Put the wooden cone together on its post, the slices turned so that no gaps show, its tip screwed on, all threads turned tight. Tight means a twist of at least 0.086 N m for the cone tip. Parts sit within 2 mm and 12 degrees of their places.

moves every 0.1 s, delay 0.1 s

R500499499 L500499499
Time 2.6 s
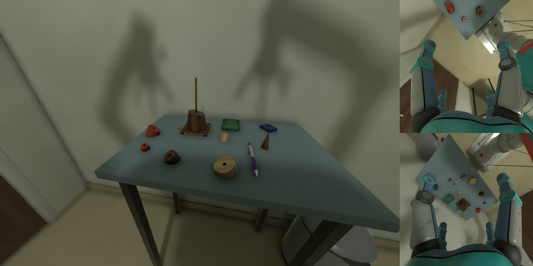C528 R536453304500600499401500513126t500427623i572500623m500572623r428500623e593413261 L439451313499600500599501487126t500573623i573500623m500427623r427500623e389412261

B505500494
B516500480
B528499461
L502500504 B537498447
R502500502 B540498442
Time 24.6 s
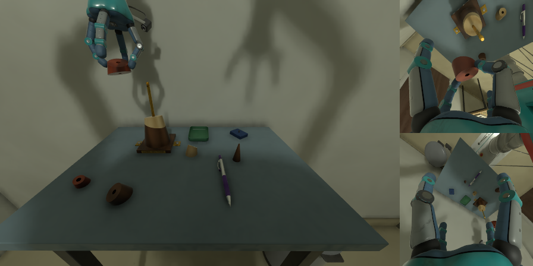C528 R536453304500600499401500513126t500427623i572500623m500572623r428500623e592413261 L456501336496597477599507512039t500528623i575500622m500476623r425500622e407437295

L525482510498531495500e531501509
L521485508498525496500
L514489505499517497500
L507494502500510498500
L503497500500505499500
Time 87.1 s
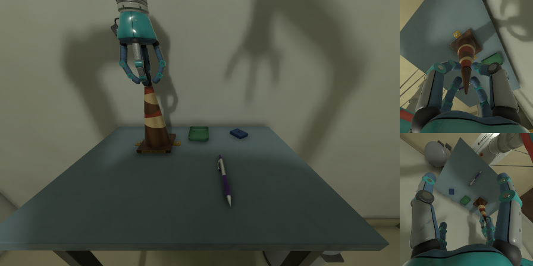C528 R536453304500600499401500513126t500427623i572500623m500572623r428500623e592413261 L468511341501600500475500597029t500521623i522500623m500479623r479500623e413436296

L501498499500442501500
L500498499500442500500
L500499499500443500500
L500499499499445500500
L500499499499454500500
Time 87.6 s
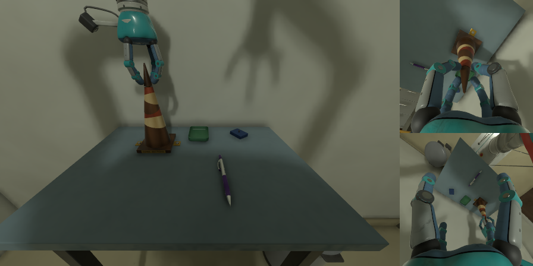C528 R536453304500600499401500513126t500427623i572500623m500572623r428500623e592413261 L468511341500600500403500523029t500521623i522500623m500479623r479500623e418430294

L500498499500467500500
L500498499500483500500
hold
L500499499500499500500
hold
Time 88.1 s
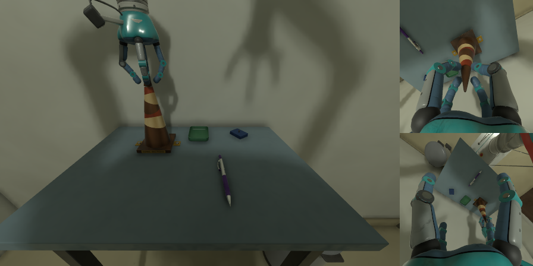C528 R536453304500600499401500513126t500427623i572500623m500572623r428500623e592413261 L468511341501600500404501472029t500521623i522500623m500479623r479500623e420427294

hold
Lt500495500i497500500m500504500r504500500
Li490500500m500505500r505500500
Lt500494500m500505500r505500500
Lt500494500i495500500m500506500r505500500
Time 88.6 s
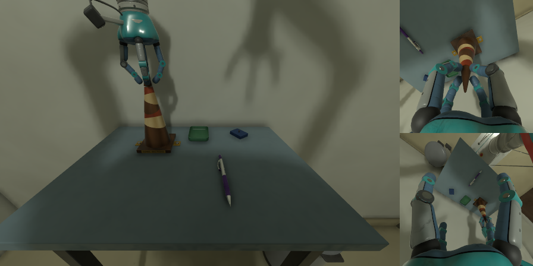C528 R536453304500600499401500513126t500427623i572500623m500572623r428500623e592413261 L468511341500600500404500472022t500517623i517500623m500482623r482500623e420427293

Li500500499m500506500r505500500
Lt500497498i495500497m500504498r504500498
Lt500495496i489500495m500508495r508500495
Lt500494496
L500499499500502500500i488500495m500509495r507500496
L499498500500512500500t500494497
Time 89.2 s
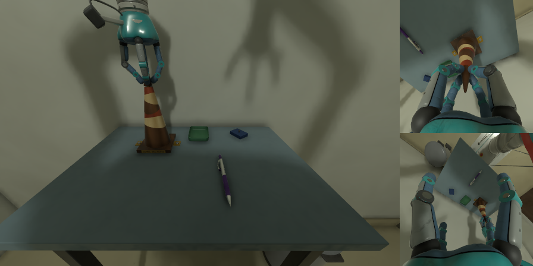C528 R536453304500600499401500513126t500427623i572500623m500572623r428500623e592413261 L468511340500600500404500472014t500513623i514500623m500486622r488500622e420427294

L499498500500525500500
L499498500501540500500
L499498500501552500500
L499498500501557500500t500493496i487500493m500510494r509500495e492508503
L499499500501557500500t500492496i485500492m501512493r510500495
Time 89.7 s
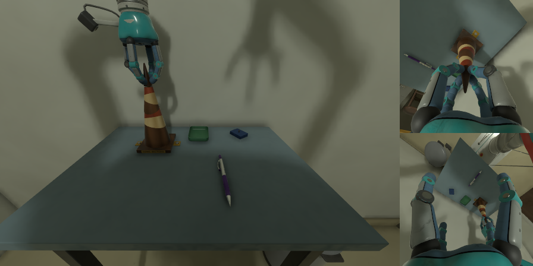C528 R536453304500600499401500513126t500427623i572500623m500572623r428500623e592413261 L468511340500600500404500529013t500513622i514500623m500486622r487500622e417431295

L499498499501558500500t500492495i484500491m501515492r512500494
L499498499500558499500t500492496m501515492
L499499500500558500500
L499498500501558500500m501514492
L498498500501557500500e494507501
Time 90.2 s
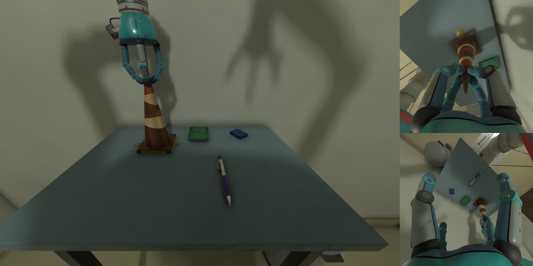C528 R536453304500600499401500513126t500427623i572500623m500572623r428500623e593413261 L468511340500600499481501598012t500512622i513500622m500486622r487500622e413436297

L498499500500557500500
L498499500500558500500
L498498500501558499500
L498498500501558499500e495506501
L498499500501558500500i487499493m500514493r514499493
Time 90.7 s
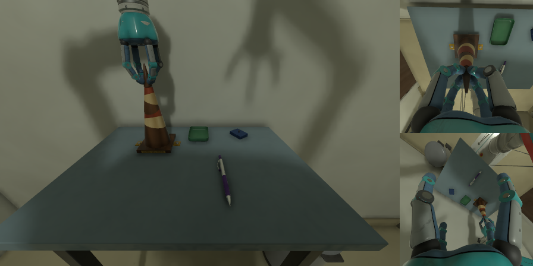C528 R536453304500600499401500513126t500427623i572500623m500572623r428500623e592413261 L468511340501600500578500563012t500512622i512500622m500486622r487500622e410441298

L498499500501557500500
L498499500500558500500
L498499500500558500500
L498499500501558500500t500491495i487499493m500512494e498505501
L497499500501558500500
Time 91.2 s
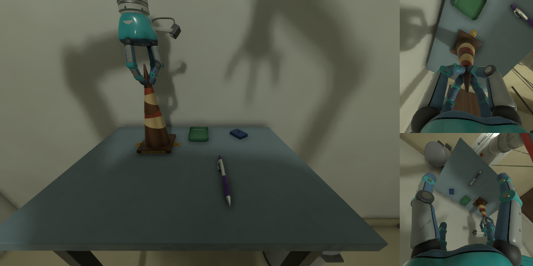C528 R536453304500600499401500513126t500427623i572500623m500572623r428500623e592413261 L468511340501600499592499460012t500513622i512500622m500487622r487500622e409446299

L498499501501557500500
L498499501500558500500
L498499501501558500500
L498499501501558500500i485500492m500511494r512500493e499505501
L498499501501556500500
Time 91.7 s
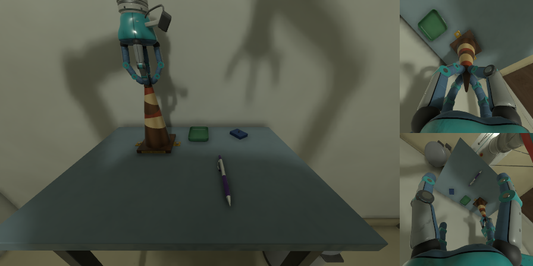C528 R536453304500600499401500513126t500427623i572500623m500572623r428500623e592413261 L468511340501600500507500400012t500513622i513500622m500488622r488500622e407450300

L498499501500545500500
L498499501500533500500
L498499501501518501500
hold
L498499501500500500500
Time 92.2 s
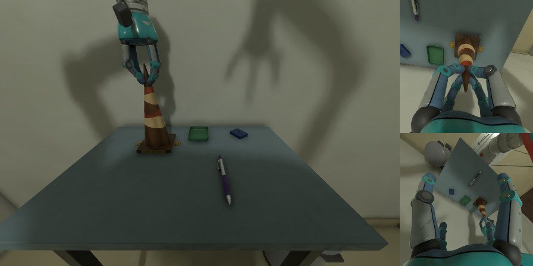C528 R536453304500600499401500513126t500427623i572500623m500572623r428500623e592413261 L468511340500600500439500421012t500513622i513500623m500487622r488500622e407452300

hold
Lt500493496i488500493m500509495r508500495
Lt500498499i496500498m500503499r503500499
Lt500501500i501500500m500499500r499500500
Lt500502500i502500500m500498500r498500500
Lt500503500i502500500m500497500r496500500
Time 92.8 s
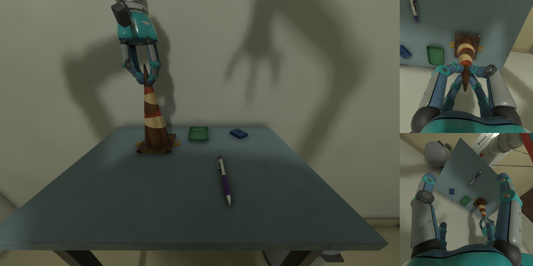C528 R536453304500600499401500513126t500427623i572500623m500572623r428500623e592413261 L468511341501600500438500421015t500514623i516500623m500486622r488500622e407452300

Lt500504500i502500499m500496500r495500500
L500499499500497500500t500505500i504500499m500495500r494500501
L500499499500488500500i504500499m500495500r495500501
L500499498500476500500t500503500m500496501r496500501e501494499
L500498498500460500500t500502501i501500501r497500501
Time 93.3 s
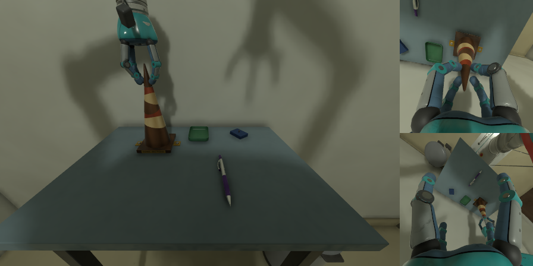C528 R536453304500600499401500513126t500427623i572500623m500572623r428500623e592413261 L468511341501600500449500414026t500520622i521500622m500481622r481500622e407452300

L501497499500448500500
L500499499500444501500
L500499499500443501500
L500498499500442500500e502491498
L501498499500442499500
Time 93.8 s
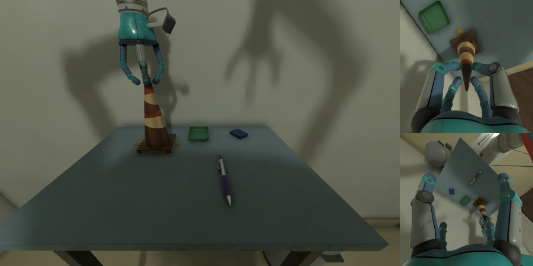C528 R536453304500600499401500513126t500427623i572500623m500572623r428500623e592413261 L468511340500600500543500410029t500521623i521500624m500479623r479500623e408449300

L500498499500442500500
L500499499499442500500
L500499499500442500500
L500499499500442500500e504490498
L500498499500443500500
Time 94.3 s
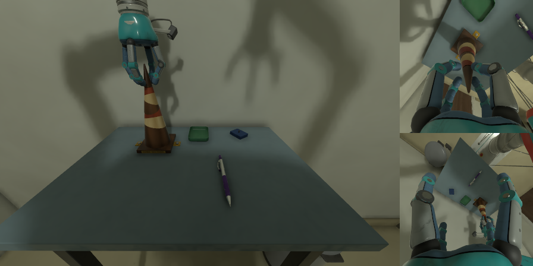C528 R536453304500600499401500513126t500427623i572500623m500572623r428500623e593413261 L468512340500600500600500497029t500521623i521500624m500479623r479500623e409445299

L500498499499443501500
L500499499499442500500
L500498499500442500500
L500498499500442501500
L500498499500442501500e507489497
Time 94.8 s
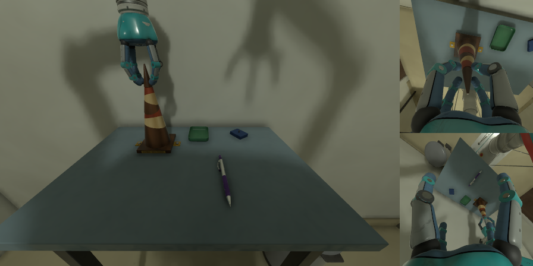C528 R536453304500600499401500513126t500427623i572500623m500572623r428500623e593413261 L468511341500600500550500587029t500521623i521500624m500479623r479500623e411440298

L500499499500442500500
L500499499500443500500
L500498499499442500500
L500498499499442500500
L500499499500443501500e509488497
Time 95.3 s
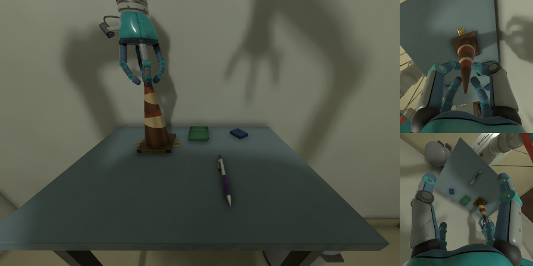C528 R536453304500600499401500513126t500427623i572500623m500572623r428500623e592413261 L468511341501600499446501584029t500521623i521500624m500479623r479500623e414435296

L500499499500442501500
L501498499500442500500
L500499499499445500500
L500498499499454500500
L500498499500467500500
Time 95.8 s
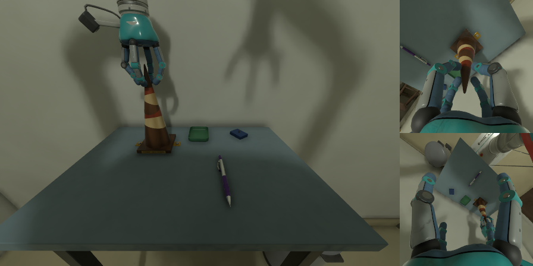C528 R536453304500600499401500513126t500427623i572500623m500572623r428500623e593413261 L468512341500600499400500495029t500521623i521500624m500479623r479500623e418430295

L500498499500482500500
hold
hold
hold
Lt500494500i494500500m500505500r505500500
hold
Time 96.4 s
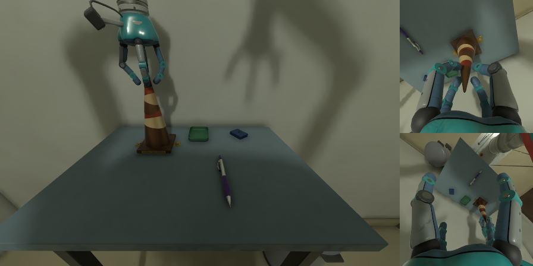C528 R536453304500600499401500513126t500427623i572500623m500572623r428500623e593413261 L468511341500600499404500472029t500521623i521500624m500479623r479500623e420428294

L500499499t500494500i494500500m500505500
Lt500495500i494500500m500505500r505500500
Lt500496500i498500499m500505500r505500500
Lt500498499i495500498m500503499r503500499
Lt500495497i490500495m500507496r506500496
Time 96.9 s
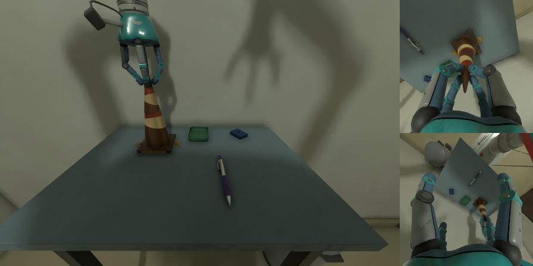C528 R536453304500600499401500513126t500427623i572500623m500572623r428500623e593413261 L468511340500600499404500473016t500514624i516500624m500485624r486500623e420428294

Lt500493496i488500494m500509494r508500495
L500499499501506500500t500493496m500509495r507500496
L500498499501518500500i488500494m500509495
L500498500500533500500
L500498500500547500500e494507502
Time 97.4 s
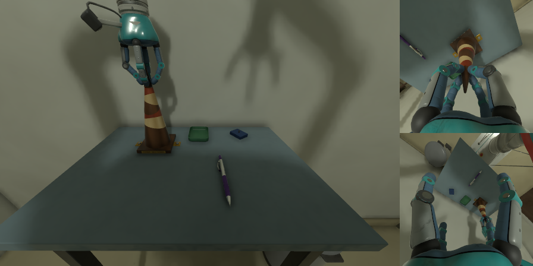C528 R536453304500600499401500513126t500427623i572500623m500572623r428500623e593413261 L468512340500600500400500491013t500512623i514500623m500486622r488500622e419429294

L499498499501555499500m500510495
L499498499501557500500i487500493r507500496
L499498499501558500500t500492496i486500493m500513494r509500496
L499498499500558500500t500491495i485500492m500514492r511500494
L499498499500558500500i484500492m500515492r512500494
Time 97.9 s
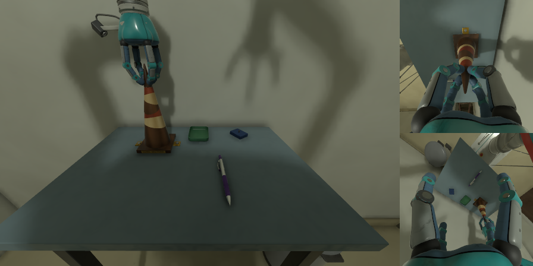C528 R536453304500600499401500513126t500427623i572500623m500572623r428500623e592413261 L468511340500600500442500581013t500512622i513500623m500486622r487500622e415434296

L499498500501558500500i485500492e494508502
L498498499501558499500
L498498499500558499500
L498498500500557500500
L498498500501557500500e496506501
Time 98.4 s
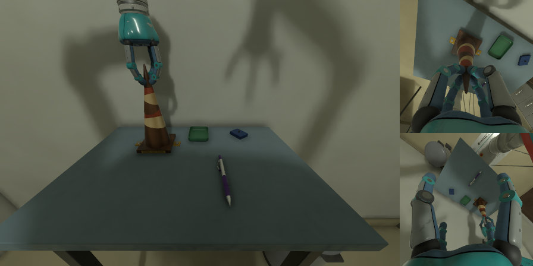C528 R536453304500600499401500513126t500427623i572500623m500572623r428500623e592413261 L468512340501600499545500589013t500512622i512500622m500486622r487500622e411439298

L498498499501558500500i487500493r514500492
L498499499501558500500
L498499500500558500500
L497499500500558500500
L497499500501558500500e497505501
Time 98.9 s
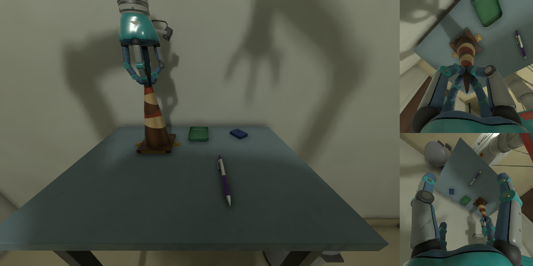C528 R536453304500600499401500513126t500427623i572500623m500572623r428500623e592413261 L468512340500600500600500502012t500513622i512500622m500487622r486500622e410444299

L498499500501558500500
L498499500500558500500i488500493m499512493
L498499500500557500500t500489494m499512493r513500493
L498499500500557500500i487500493m499512494
L497499500501558500500m499511494e497504500
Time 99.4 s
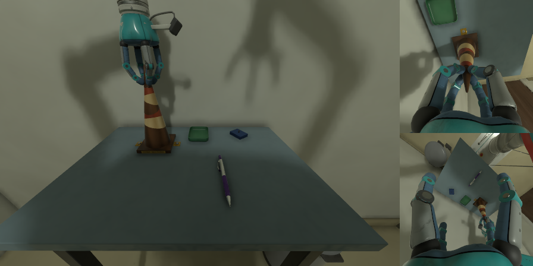C528 R536453304500600499401500513126t500427623i572500623m500572623r428500623e592413261 L468512340500600500548500412012t500513622i513500623m500488621r487500622e408448300

L498499501501558500500m498511494
L498499501500557500500m498512493
L497499501500551500500m498512493
L498499501501540500500m498512493r511500494
L498499501501525500500i485501492m498512493
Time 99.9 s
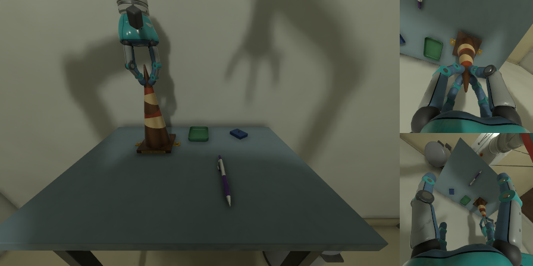C528 R536453304500600499401500513126t500427623i572500623m500572623r428500623e592413261 L468512340501600500451500413012t500513622i513500623m500488622r488500621e407451300

L498499501500511500500m498512493r511501494
Lm498512493r511501494
Lm498512493r511501494
Lm498512493r511501494
Lt500495497i492500496m499506497r505500497
Lt500501500i499500500m500501500r501500500
Lt500502500i501500500m500499500r499500500
L498499500t500503500i502500500m500497500r497500500
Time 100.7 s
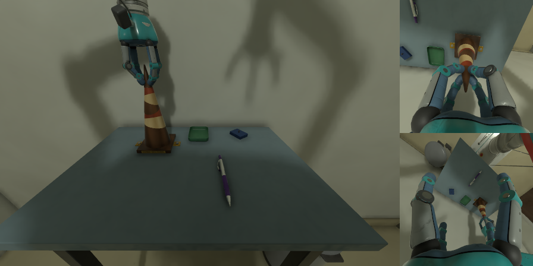C528 R536453304500600499401500513126t500427623i572500623m500572623r428500623e592413261 L468512340501600500437500422013t500513622i514500623m500487622r488500622e407452300

Lt500503500i503500499m500496500r496500500
Lt500505500i505500499m500494500r494500501
L500499499500493500500i505500499m500495501r494500501
L500499499500481500500t500504501e501495499
L500498499500467500500i501500500m500498501r497500501
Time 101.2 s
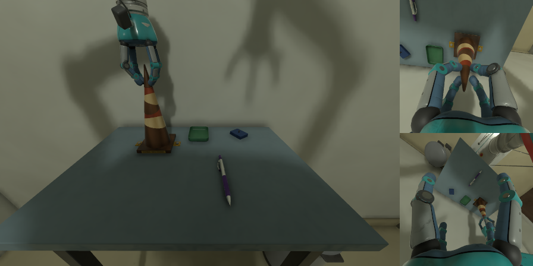C528 R536453304500600499401500513126t500427623i572500623m500572623r428500623e593413261 L468512341501600500441500419024t500519622i520500623m500481622r482500622e407452300

L501498499500454500500r498500501
L500498499500445501500
L500499499499442501500m500499500
L500499499500442500500e503492499
L500498499500442500500
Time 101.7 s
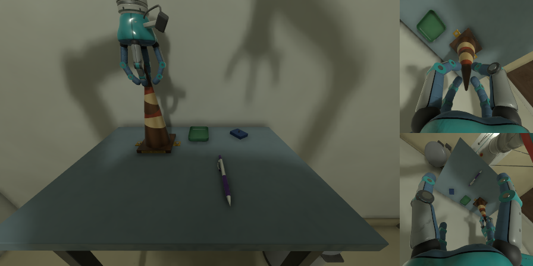C528 R536453304500600499401500513126t500427623i572500623m500572623r428500623e592413261 L468512341500600500522500403028t500521623i521500623m500480623r479500623e408449300

L500497499500442500500
L500499499500442500500
L500499499500442500500
L500498499500442500500e503491498
L500498499500443500500
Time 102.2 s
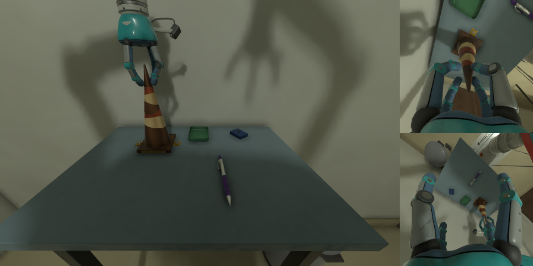C528 R536453304500600499401500513126t500427623i572500623m500572623r428500623e592413261 L468512341500600500597500475029t500521623i521500623m500479623r479500623e409446299

L501498499500442500500
L500499499499442500500
L500499499499442500500e505490498
L500499499500442501500
L501498499500442501500
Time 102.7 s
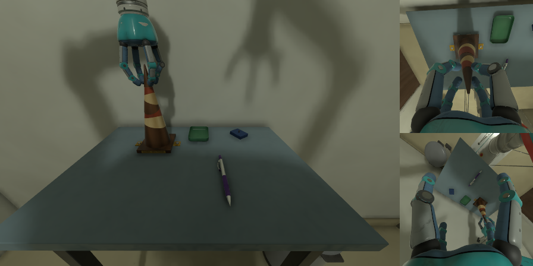C528 R536453304500600499401500513126t500427623i572500623m500572623r428500623e593413261 L468512341501600499567500574029t500521623i521500623m500479623r479500623e411441298

L500498499500442500500
L499498499500442500500
L500498499499441500500
L501499499499442500500e509489497
L500499499500442501500
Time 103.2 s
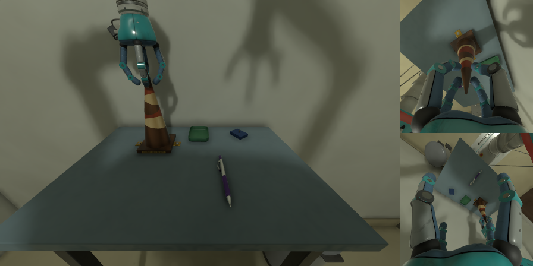C528 R536453304500600499401500513126t500427623i572500623m500572623r428500623e593413261 L468512341501600500465500594029t500521623i521500623m500479623r479500623e413437297

L500498499500442501500
L500498499499442500500
L500499499499442500500
L500499499500449500500
L500498499500460501500
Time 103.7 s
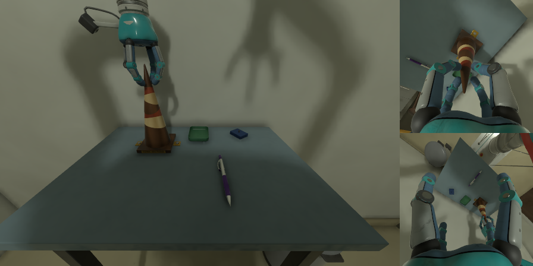C528 R536453304500600499401500513126t500427623i572500623m500572623r428500623e593413261 L468512341500600499401501513029t500521623i521500623m500479623r479500623e418430295

L500498499500475500500
L500499499500489500500
hold
hold
Lt500495500i497500500m500504500r504500500
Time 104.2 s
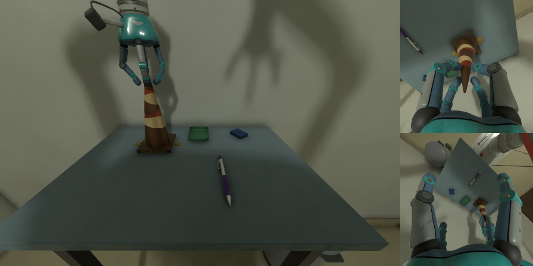C528 R536453304500600499401500513126t500427623i572500623m500572623r428500623e592413261 L468512341500600500404500472029t500521623i521500623m500479623r479500623e420428294

Lt500494500i490500500m500505500r505500500
Lt500494500i495500500r505500500
Lt500494500i495500500m500505500r506500500
Li499500500m500505500r505500500
Lt500499499i498500499m500501499r501500499
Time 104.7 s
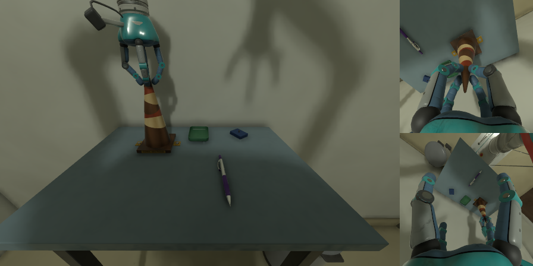C528 R536453304500600499401500513126t500427623i572500623m500572623r428500623e592413261 L468512340500600500404500472016t500514624i516500623m500484623r485500624e420428294

Lt500496497i493500497m500505497r505500497
Lt500493495i488500494m500509494r509500494
L500498499500502500500r509500495
L500498500500512500500t500493497m500509496
L500498500500525500500r508500496
L500498499501540499500
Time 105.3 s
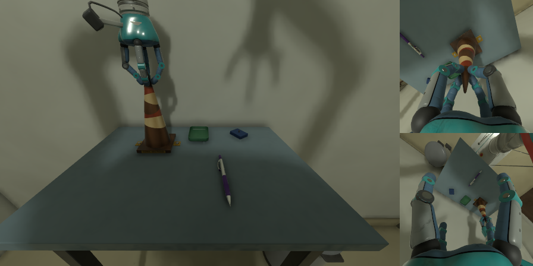C528 R536453304500600499401500513126t500427623i572500623m500572623r428500623e592413261 L468512340500600499401500485013t500512622i514500623m500486622r488500622e419429294

L499498499501551499500i489500495
L499498499501556500500e493508503
L499498500501558500500t500493496i487500494m500511495r510500495
L499498499500558500500t500492495i486500492m500513493r512500494
L499498499500558500500t500491495i485500492m500514493r513500493
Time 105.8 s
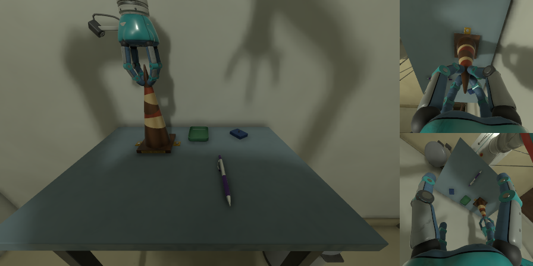C528 R536453304500600499401500513126t500427623i572500623m500572623r428500623e592413261 L468512340500600500433500574013t500512622i514500623m500486622r488500622e415434296

L498498500501558500500
L498498499501558500500r514500492e494508502
L498498500501558500500
L498498500500558500500
L497498500500557500500
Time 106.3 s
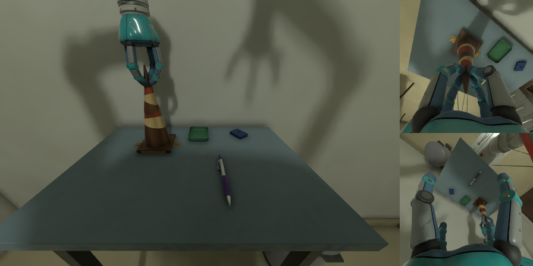C528 R536453304500600499401500513126t500427623i572500623m500572623r428500623e592413261 L468512340500600500535500594012t500512622i513500622m500486622r488500622e412439298

L497498500501557499500e495506501
L497498500501558499500
L497498500501558500500
L497498501501558500500
L497498501501558500500
